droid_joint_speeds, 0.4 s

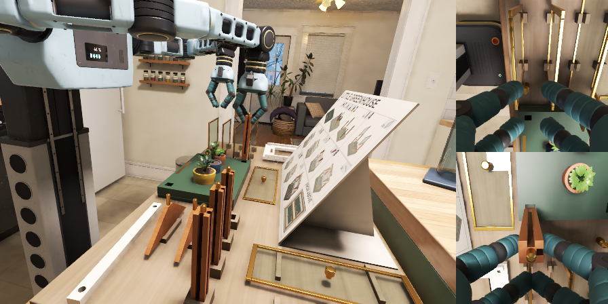R joints 93 -21 -95 37 -82 89 58, 499 130 174, -3 0 -100, -100 1 3, 11, tips 18 -14 129, 19 13 130, -19 5 127, -19 -5 127. L joints 93 84 -90 128 -80 86 44, 367 278 193, 0 -18 -98, 100 0 0, 14, tips 19 15 131, 19 -15 131, -19 -15 131, -19 15 131. Torso joints 724. Base. Camera 592 -596 295, -19 93 -30, 97 22 7

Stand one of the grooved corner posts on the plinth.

[0.00, 0.05, -0.01, 0.07, -0.01, -0.02, 0.03, 1.00, 0.002, 0.000, 0.002, 0.000, 0.000, 0.000, 0.000, 0.000, 0.000, 0.000, 0.000, 0.000, 0.00, 0.00, 0.00, 0.00, 0.00, 0.00, 0.00, 0.87, 0.000, 0.000, 0.000, 0.000, 0.000, 0.000, 0.000, 0.000, 0.000, 0.000, 0.000, 0.000, 0.000, 0.000, 0.000, 0.000]
